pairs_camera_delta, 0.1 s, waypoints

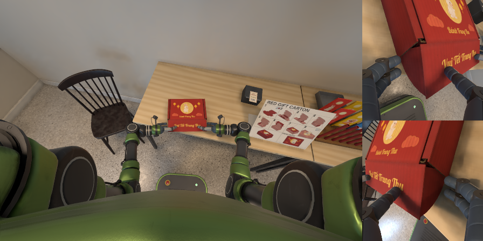R 153 37 922, -64 -12 76, 77 -11 63, 72, tips 0 -46 145, 12 44 147, -12 44 147. L -74 39 921, 63 -13 76, 77 10 -62, 72, tips 0 45 145, 12 -44 147, -12 -43 147. Base. Camera 1694, 0 -45 -90

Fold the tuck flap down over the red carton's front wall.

R: position x=+1 y=+3 z=+2 rotation rx=-2.0 ry=+5.5 rz=+0.8 grip=-15 thumb thumb_x=+0 thumb_y=+5 thumb_z=+0 index index_x=+0 index_y=-1 index_z=+0 middle middle_x=+0 middle_y=+0 middle_z=+0 | L: position x=-1 y=+3 z=+2 rotation rx=-2.2 ry=-5.9 rz=-0.9 grip=-4 thumb thumb_x=+0 thumb_y=-5 thumb_z=+0 index index_x=+0 index_y=+0 index_z=+0 | base forward=+0 left=+0 turn_left=+0.0
